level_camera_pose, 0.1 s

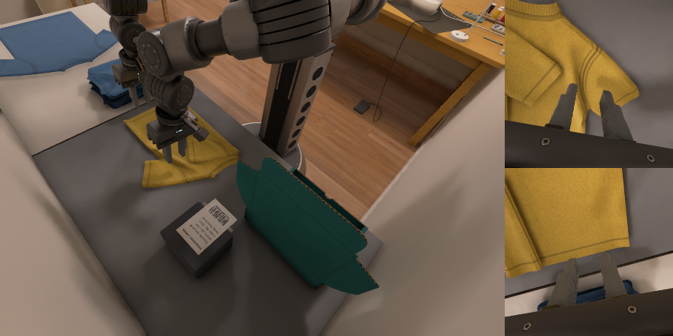R -289 561 618, -8 99 -8, -71 -12 -69, 27. L -150 555 411, -8 99 -8, -71 -11 -69, 30. Base. Camera 625, 8 82 57, 99 -10 0
R428640405492599492429488431027 L462639353492599492429489431030 B500500500

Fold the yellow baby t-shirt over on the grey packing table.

R423642400494600494428492431027 L454641349495600495428492431030
